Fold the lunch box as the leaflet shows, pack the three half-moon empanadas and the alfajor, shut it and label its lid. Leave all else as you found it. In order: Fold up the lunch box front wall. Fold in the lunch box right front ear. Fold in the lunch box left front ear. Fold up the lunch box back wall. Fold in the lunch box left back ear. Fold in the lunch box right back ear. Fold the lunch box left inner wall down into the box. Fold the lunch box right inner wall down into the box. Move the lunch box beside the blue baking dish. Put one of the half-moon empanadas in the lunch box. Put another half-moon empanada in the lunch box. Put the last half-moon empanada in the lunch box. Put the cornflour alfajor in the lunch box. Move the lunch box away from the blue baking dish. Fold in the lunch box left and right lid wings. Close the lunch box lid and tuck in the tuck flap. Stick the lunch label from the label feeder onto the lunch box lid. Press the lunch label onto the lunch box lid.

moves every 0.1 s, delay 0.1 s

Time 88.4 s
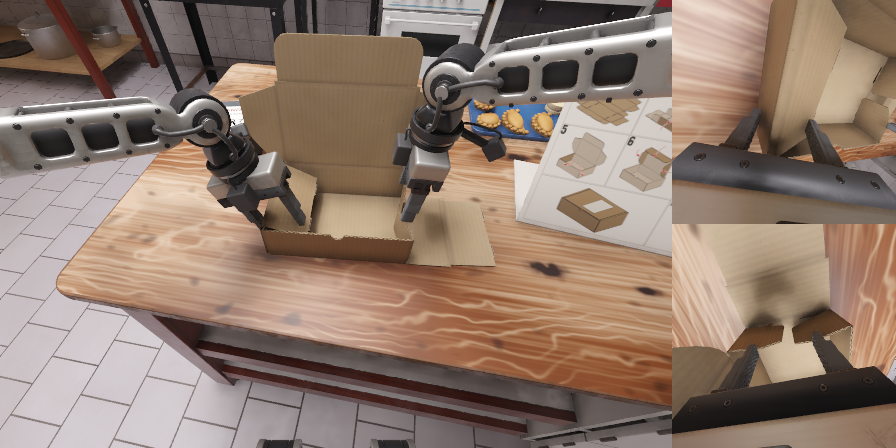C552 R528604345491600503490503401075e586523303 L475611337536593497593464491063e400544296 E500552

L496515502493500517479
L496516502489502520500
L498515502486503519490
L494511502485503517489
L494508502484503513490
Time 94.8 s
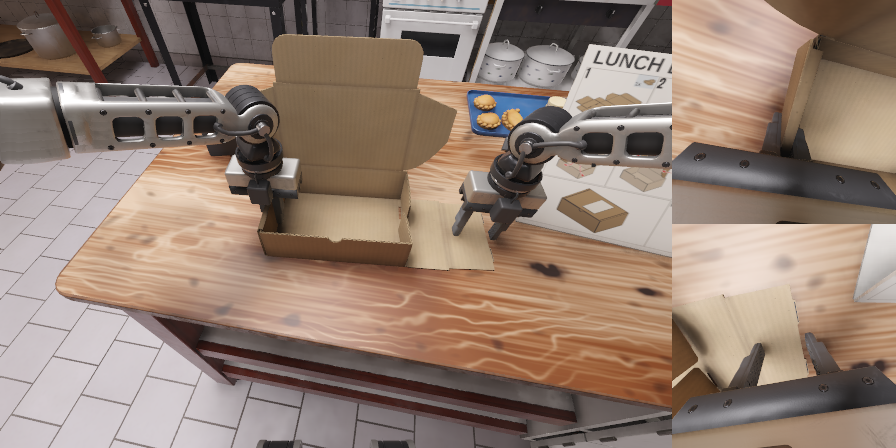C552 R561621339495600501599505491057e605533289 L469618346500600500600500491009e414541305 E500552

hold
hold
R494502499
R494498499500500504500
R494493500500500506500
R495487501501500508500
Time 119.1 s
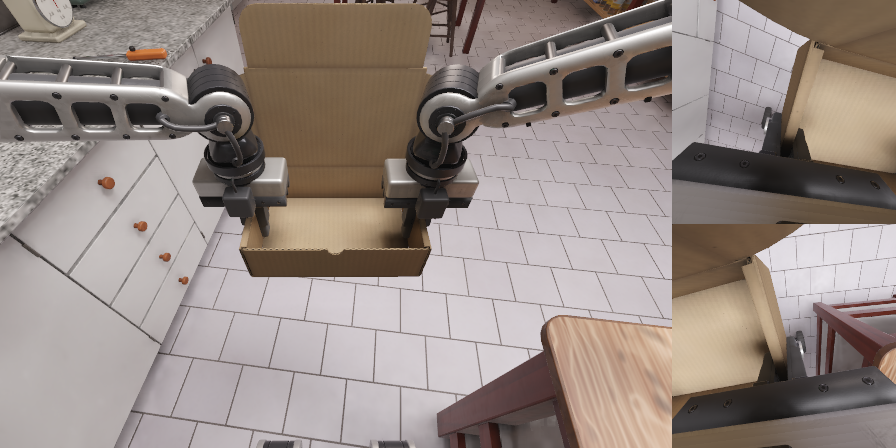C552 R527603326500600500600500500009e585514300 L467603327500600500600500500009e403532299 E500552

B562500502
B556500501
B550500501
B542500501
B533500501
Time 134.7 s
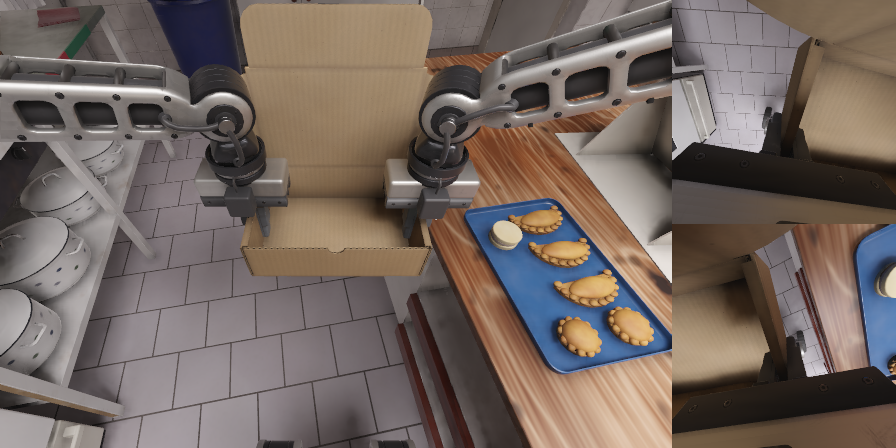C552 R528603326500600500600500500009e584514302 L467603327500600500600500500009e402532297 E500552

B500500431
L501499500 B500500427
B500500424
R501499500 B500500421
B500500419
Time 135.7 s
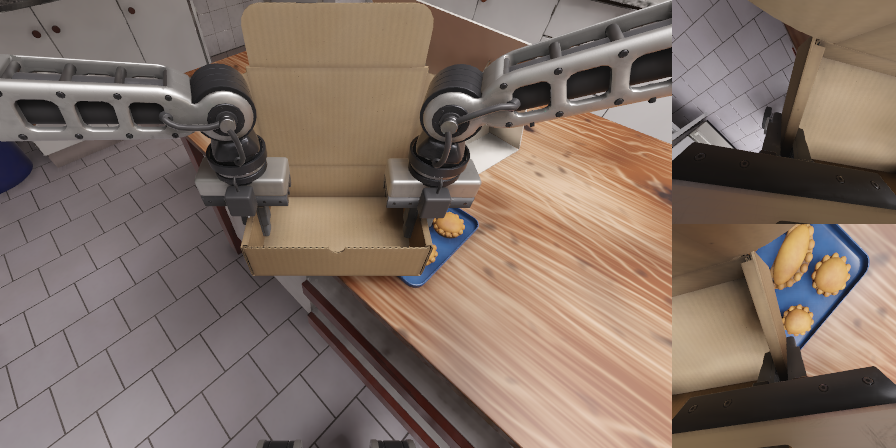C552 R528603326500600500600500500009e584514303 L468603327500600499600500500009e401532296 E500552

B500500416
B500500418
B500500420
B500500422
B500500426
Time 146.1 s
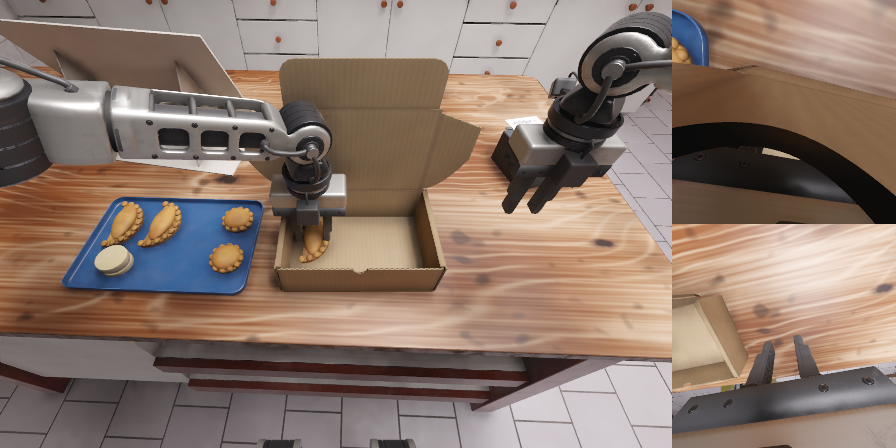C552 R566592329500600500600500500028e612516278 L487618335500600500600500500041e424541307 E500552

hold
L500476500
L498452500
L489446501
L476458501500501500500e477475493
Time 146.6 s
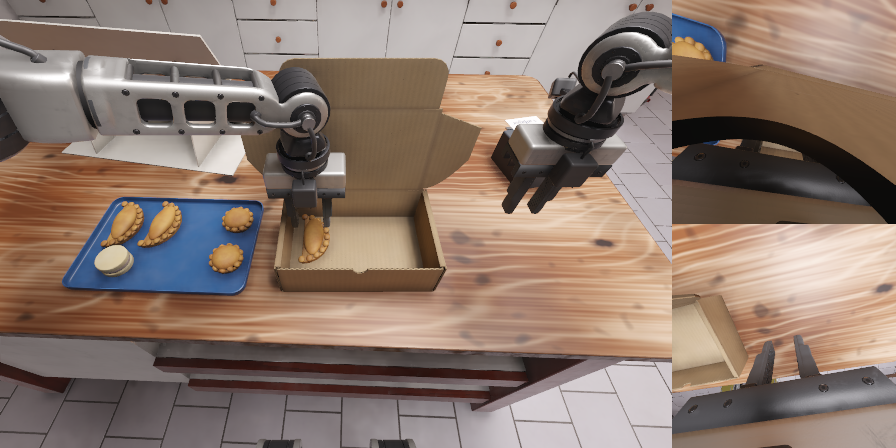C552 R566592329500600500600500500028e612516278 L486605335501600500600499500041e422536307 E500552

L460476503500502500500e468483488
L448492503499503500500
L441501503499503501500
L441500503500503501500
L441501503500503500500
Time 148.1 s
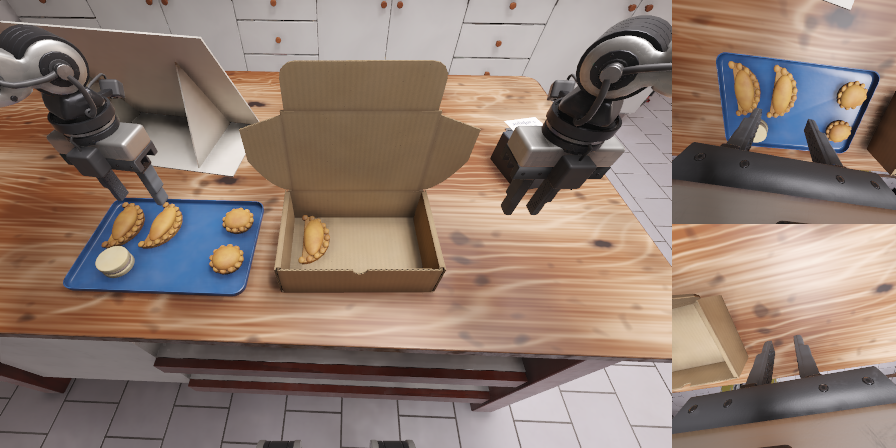C552 R566593329500600500600500500028e612516278 L418598340500600500599500485060e381530279 E500552

hold
L501517502
L501535504500499500500
L501543504
L501540504500499500500
L501532502
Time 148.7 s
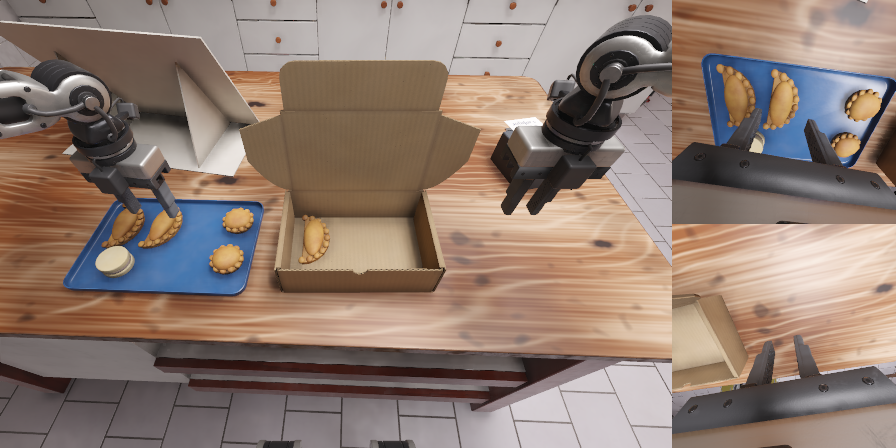C552 R566593329500600500600500500028e612516278 L419610341500600500599500486060e384535282 E500552

L500522500
L500511500
hold
hold
L500500500500500500497
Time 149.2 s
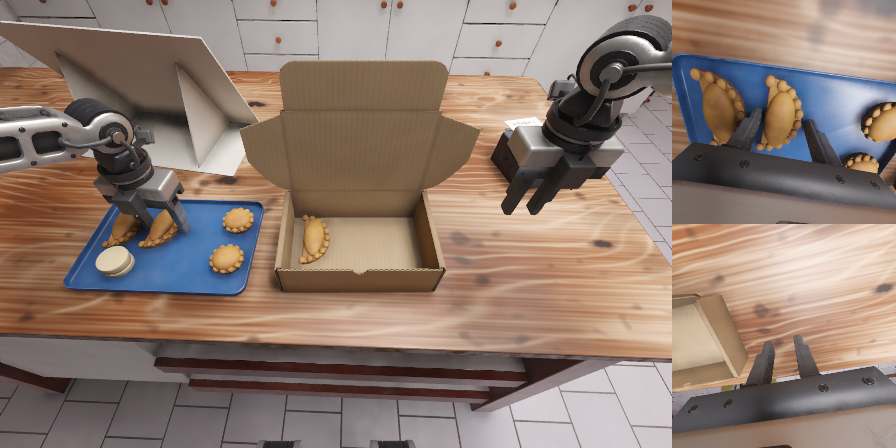C552 R566593329500600500600500500028e612516278 L419620342500600500599500486060e386539284 E500552

hold
L500500500500500500497
L500500500500500500497
L500500500500500500497
L500500500500500500497
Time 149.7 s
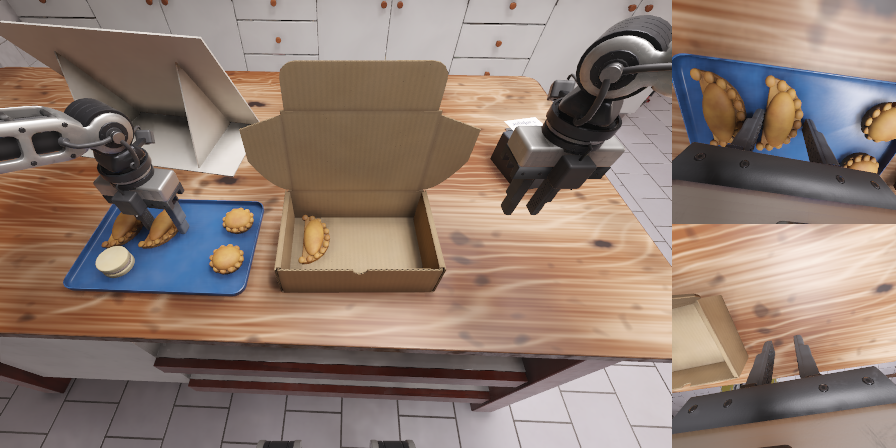C552 R566593329500600500600500500028e612516278 L419620342500600500599500486053e386539284 E500552

L500500500500500500497
L500500500500500500497
L500500500500500500497
L500500500500500500497
hold
L500500500500500500497
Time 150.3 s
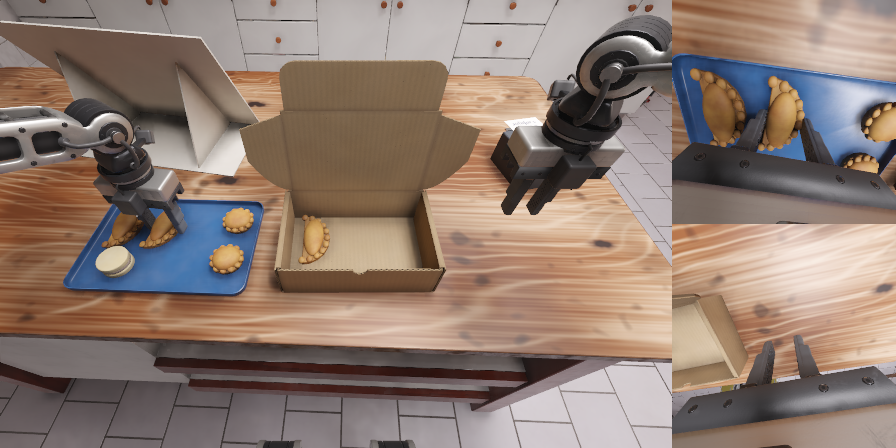C552 R566593329500600500600500500028e612516278 L419620342500600500599500486047e386539284 E500552

hold
hold
L500500500500500500497
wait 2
L500493500
L500485500
L500474500
L503467499
L519461496500499500500e500482502
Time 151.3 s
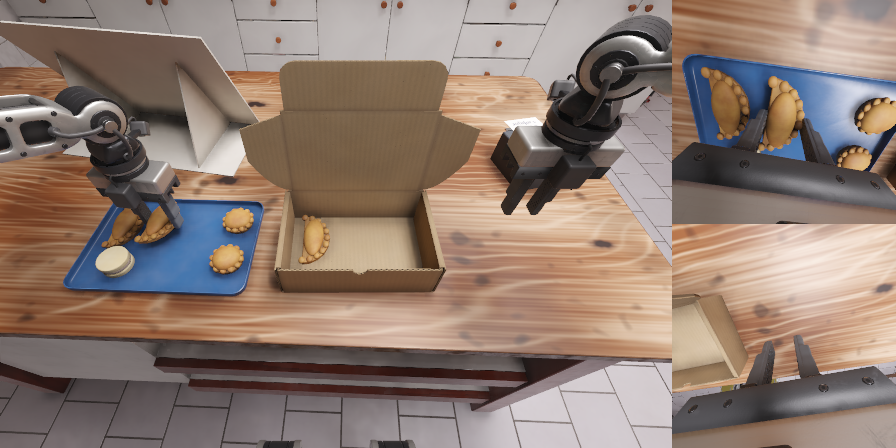C552 R566593329500600500600500500028e612516278 L419614342500600500599500486046e384537283 E500552

L538461491500498500500
L551470488500497500500
L557481486499496500500
L560489487499496500500
L562493488500496500500
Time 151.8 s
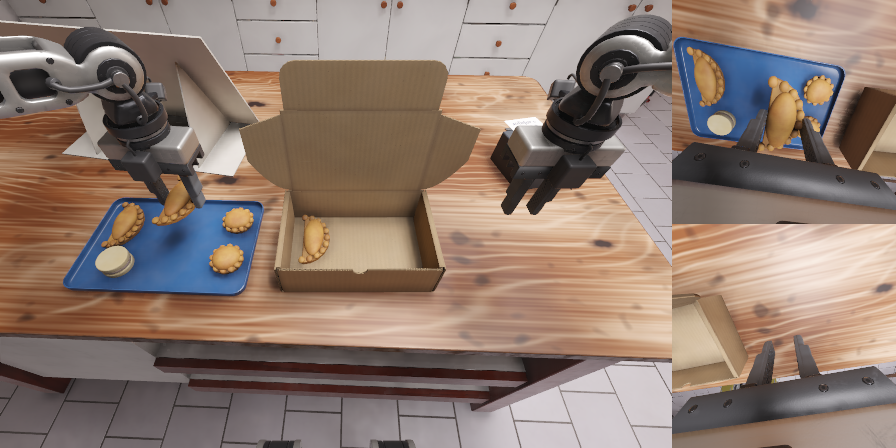C552 R566593329500600500600500500028e612516278 L439598337500600500600500491046e388530287 E500552

L563495489500496500500e535496528
L563497491500496500500e541495528
L562498494500497499500
L562499496500497499500
L563499501
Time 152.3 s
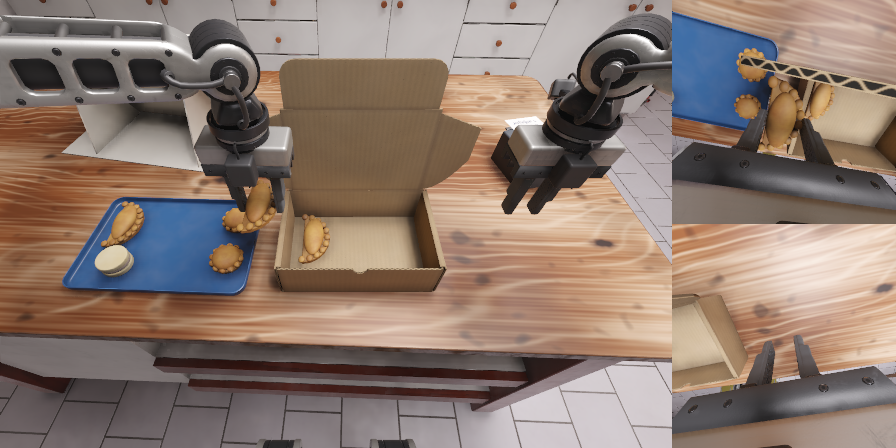C552 R566592329500600500600500500028e612516278 L472595332499600500600501497046e408528302 E500552

L561504506500499500500
L553515508
L541529507
L522541505
L506546502
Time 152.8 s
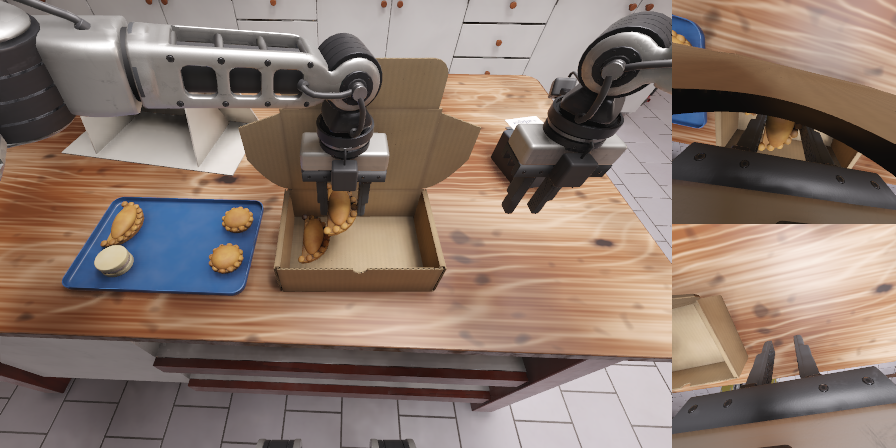C552 R566592329500600500600500500028e612516278 L502601334499600499600501500046e435533310 E500552

L499537501
L498523501
L499516501
L500514500
L500509500500499500500
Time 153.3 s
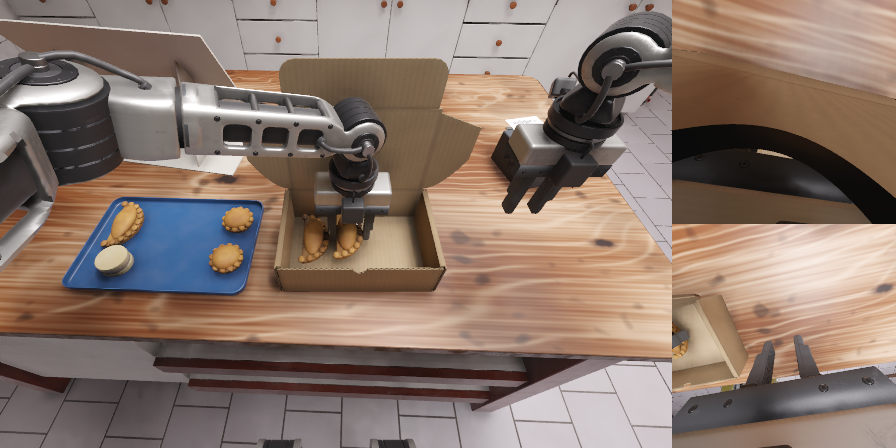C552 R566592329500600500600500500028e612516278 L503617335500600500600500500046e439542309 E500552

L499503500500499500505
hold
hold
L500500500
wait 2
L500473500
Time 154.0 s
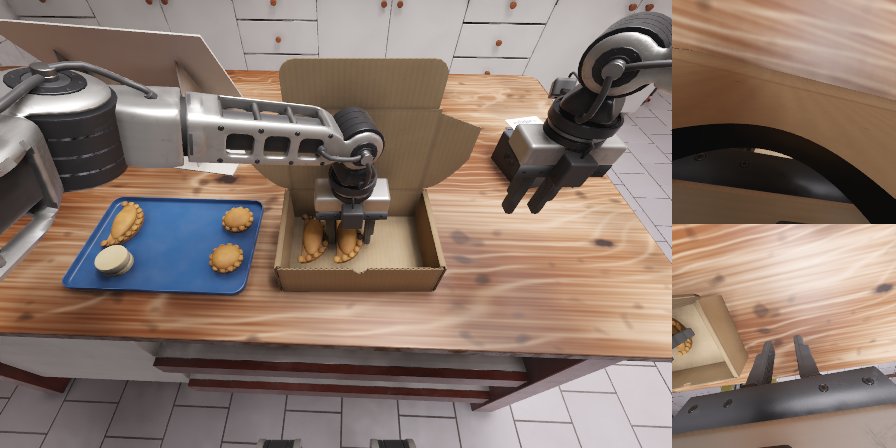C552 R566592329500600500600500500028e612516278 L503620335500600500600500501051e440543309 E500552

L498447500
L489441501
L475453501
L457473502
L443491502e451489489
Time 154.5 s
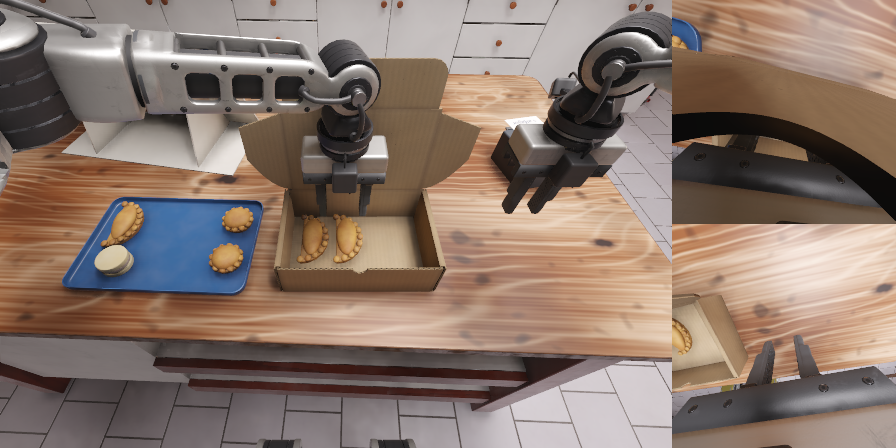C552 R566592329500600500600500500028e612516278 L498598335500600500600500500051e432532309 E500552

L436500502
L435500502
L435501502
L435501502
L436501502
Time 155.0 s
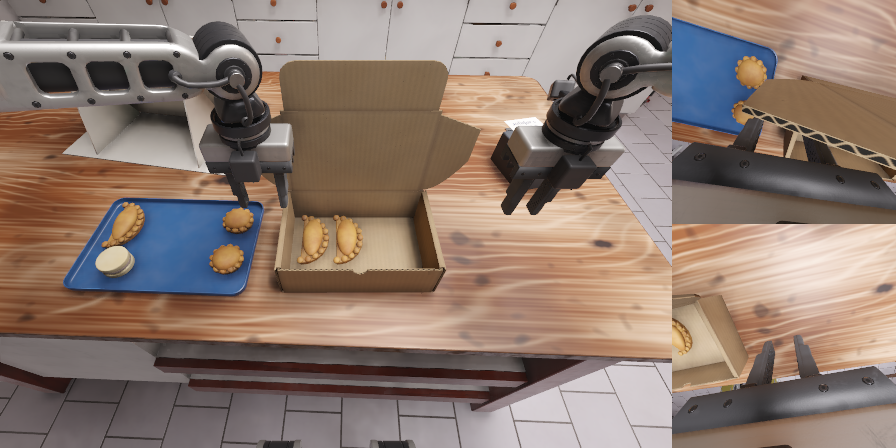C552 R566593329500600500600500500028e612516278 L466597336500600500600500501051e404530300 E500552

L436500503
L436500504
L436500504500499500500
L436499505e477498472
L436499506500499501508e482497476
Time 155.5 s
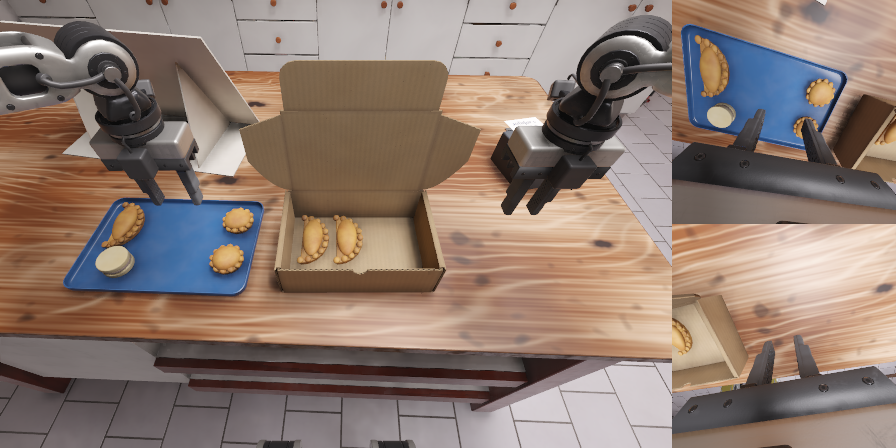C552 R566593329500600500600500500028e612516278 L431597338501600500600499501051e385531283 E500552

L437498508
L441499507
L463503505
L487507502
L499506500
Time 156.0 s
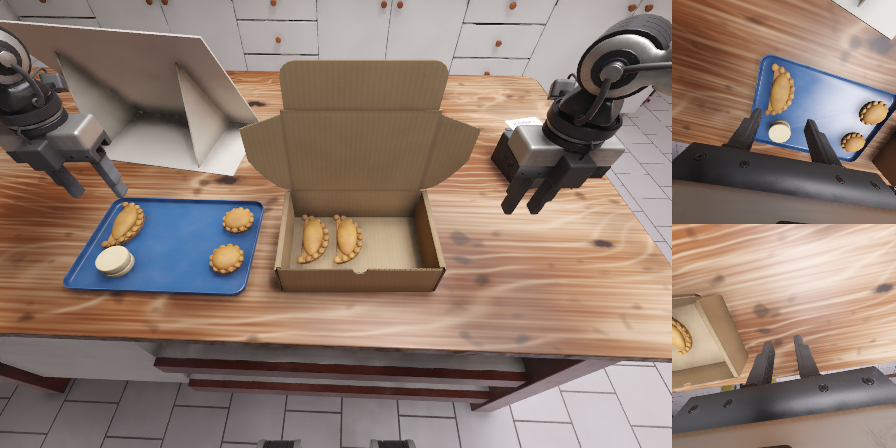C552 R566593329500600500600500500028e613516278 L401597341500600500600500502059e378530274 E500552

hold
hold
L501500501
hold
hold
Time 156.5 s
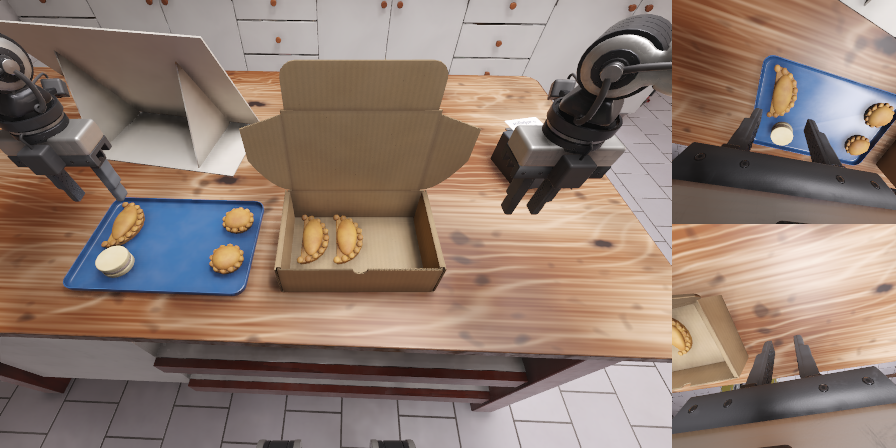C552 R566593329500600500600500500028e612516278 L401598341500600500600500502059e378531274 E500552

L500517502
L500535504
L499543504
L499540504
R500500500 L500532502
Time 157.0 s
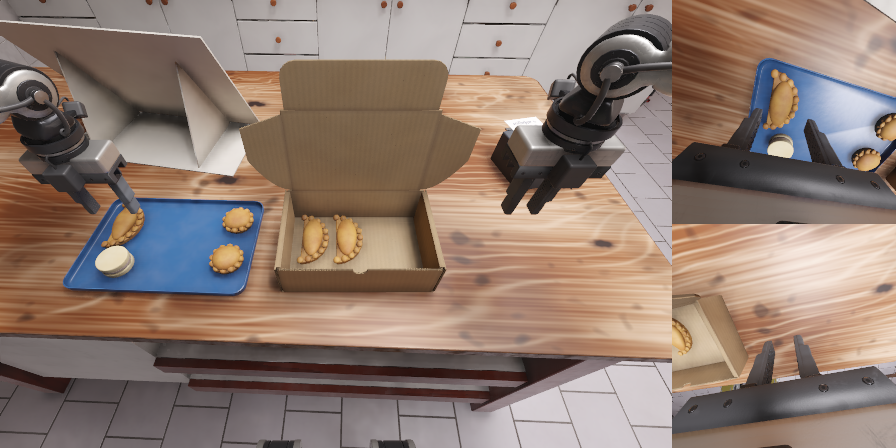C552 R566593329500600500600500500028e612516278 L401610342500600500600500502059e380535276 E500552

L501522501
L500511500
hold
hold
L500500500500499500497
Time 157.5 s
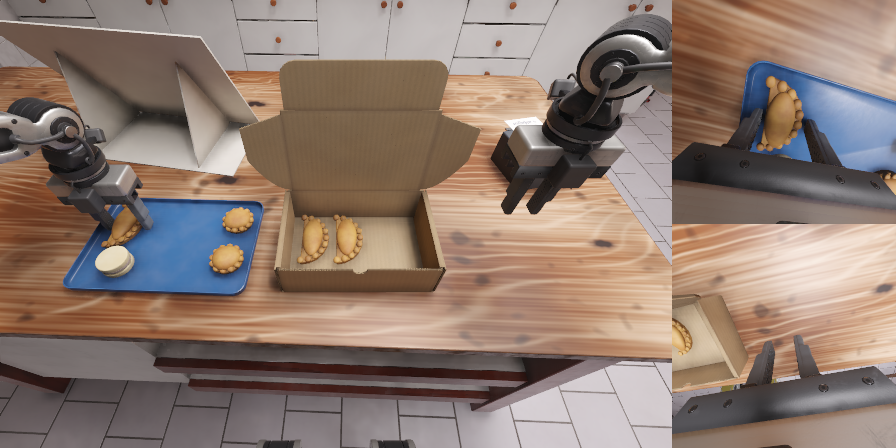C552 R566593329500600500600500500028e612516278 L401620343500600500600500502059e382539279 E500552

hold
L500500500500500500497
L500499500500501500497
L500499500500500500497
L500500500500500500497
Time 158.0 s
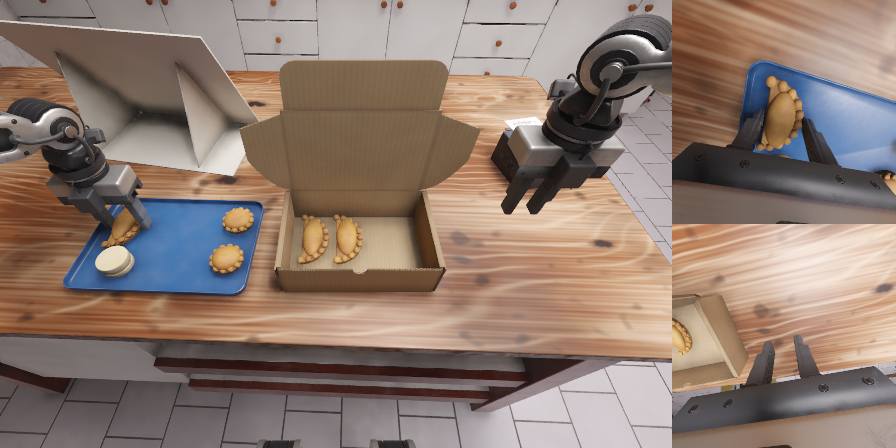C552 R566593329500600500600500500028e612516278 L401620343500600500600500502053e382539279 E500552

L500500500500500500497
L500500500500500500497
L500500500500500500497
L500500500500500500497
hold
L500500500500500500497
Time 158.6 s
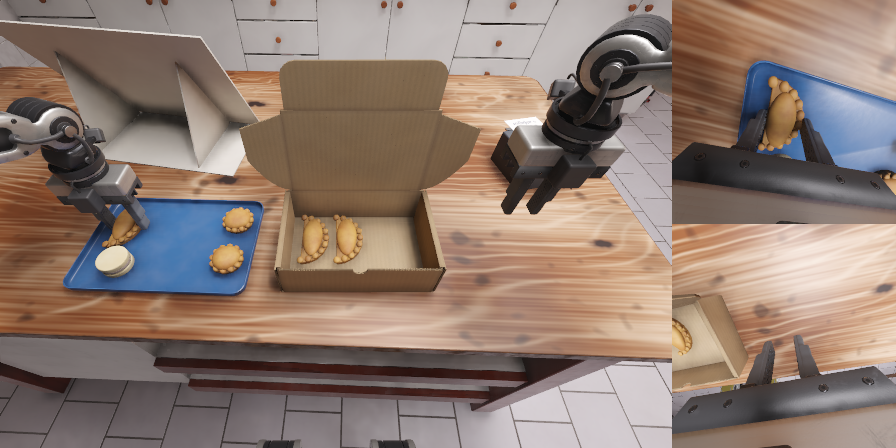C552 R566593329500600500600500500028e612516278 L401620343500600500600500502047e382539279 E500552

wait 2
L500493500
L500485500
L500475501e497487497
L504468499
L522463496
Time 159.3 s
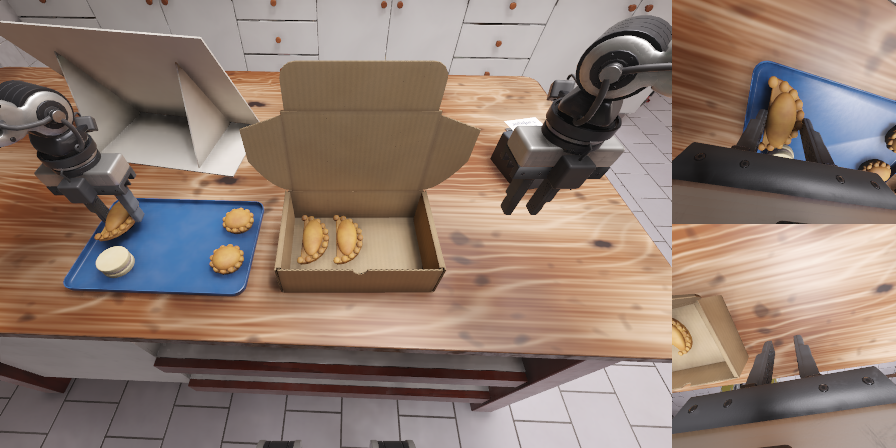C552 R566593329500600500600500500028e612517278 L401613343500600500600500502047e381537278 E500552

L541463491
L554470489
L560481488
L563489488499501500500
L564493488e520495524
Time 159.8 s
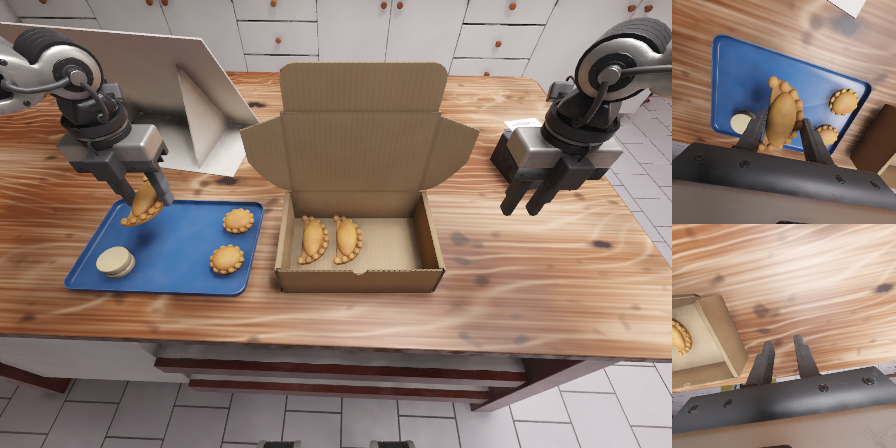C552 R566593329500600500600500500028e612516278 L426598338499600500600501502047e382531280 E500552

L564495488500501499500e524495526
L564496489e528495527
L565496492e537497531
L565497494e542499531
L565499495e547499529
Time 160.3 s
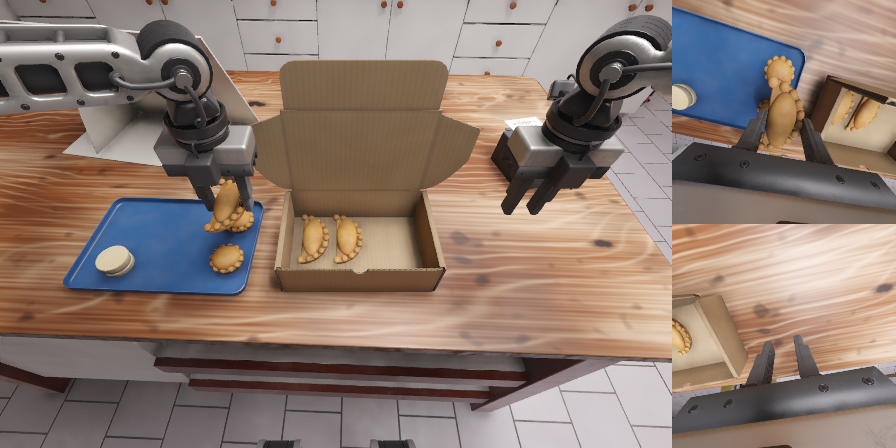C552 R566593329500600500600500500028e612516278 L460595333500600500600500501047e397528295 E500552

L565500497
L565500500
L565499503
L564501505
L563503506
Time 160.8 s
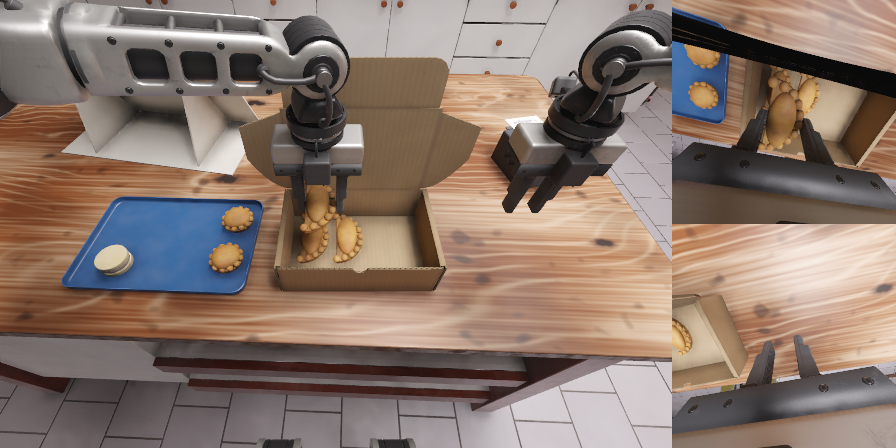C552 R566592329500600500600500500028e612516278 L495594332500600500600500501047e425528308 E500552

L557513506
L547525505
L527540504
L509548503
L499540502
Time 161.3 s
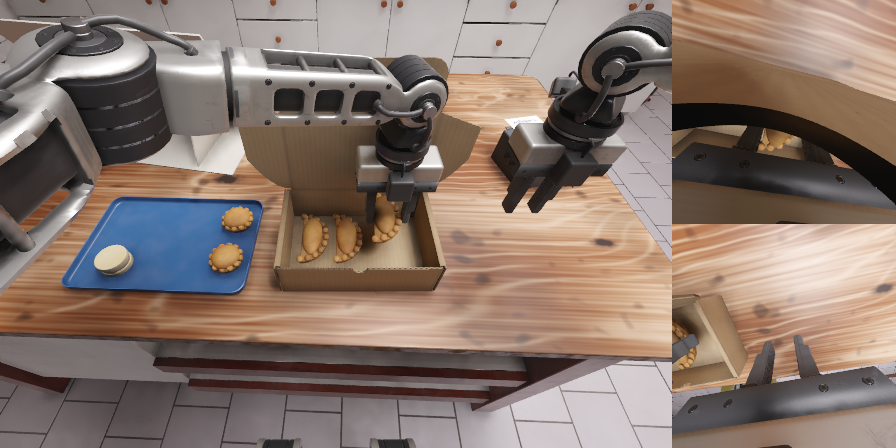C552 R566592329500600500600500500028e612516278 L519607335500600499600500501047e452536309 E500552

L498525501
L499517501
L499515500500501500500
L499509500
L500503500500500500505
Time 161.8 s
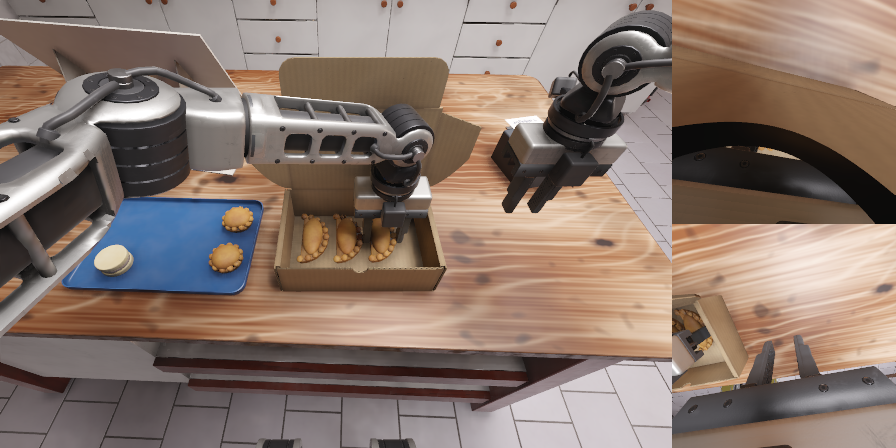C552 R566592329500600500600500500028e612516278 L518619335500600500600500500047e454544308 E500552

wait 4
L499500500
hold
L499500500
hold
hold
